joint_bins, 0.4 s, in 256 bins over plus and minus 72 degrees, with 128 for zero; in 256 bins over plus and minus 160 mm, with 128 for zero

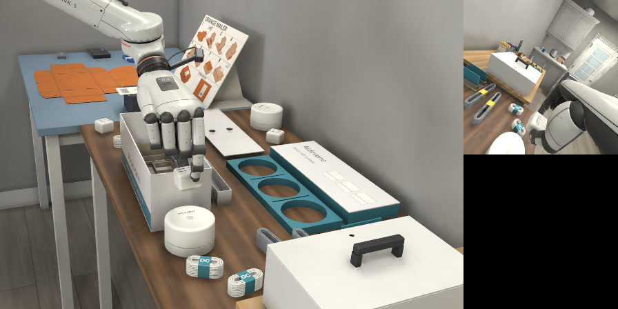R joints 22 21 97 -75 63 84, 602 -388 201, 6 -21 -98, 0 -98 21, 24, tips 22 35 177, 22 97 177, 9 64 89, -14 61 80, -31 59 72. Torso joints 472. Base. Camera 271 -1279 655, 39 83 -41, 91 -41 5

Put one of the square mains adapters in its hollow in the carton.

108 128 131 117 145 143 17 128 128 128 128 128 128 128 128 128 128 128 128 128 128 128 128 128 128 128
